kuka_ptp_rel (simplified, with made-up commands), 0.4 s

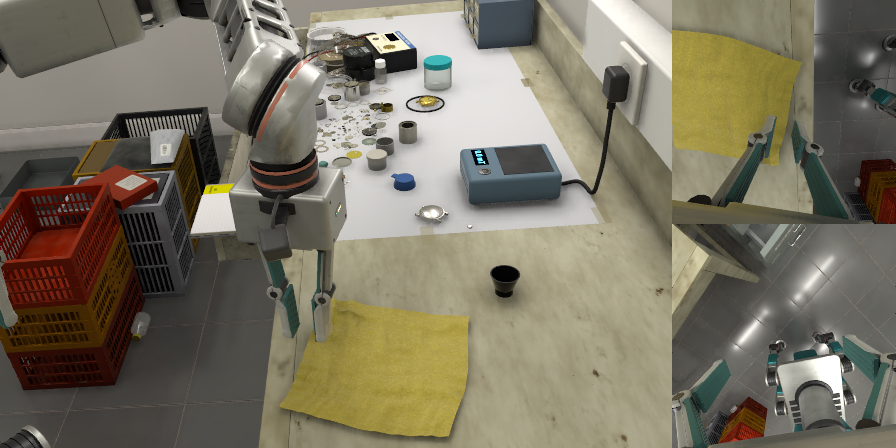R joints 127 3 -93 89 -101 107 -129, 491 58 195, 0 0 -100, 0 -100 0, 144. L joints 116 58 -106 100 127 -101 3, 586 388 49, -1 0 -100, -93 -36 0, 24. Torso joints 179. Camera 1000 -33 559, -54 64 -55, 80 60 -8

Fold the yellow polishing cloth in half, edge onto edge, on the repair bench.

R: PTP_REL {A1 0.00, A2 -0.06, A3 -0.01, A4 -0.07, A5 0.01, A6 0.01, A7 -0.02}
R: GRIP(143.8)
L: PTP_REL {A1 -0.58, A2 -0.03, A3 0.05, A4 -0.23, A5 -0.56, A6 0.51, A7 -0.37}
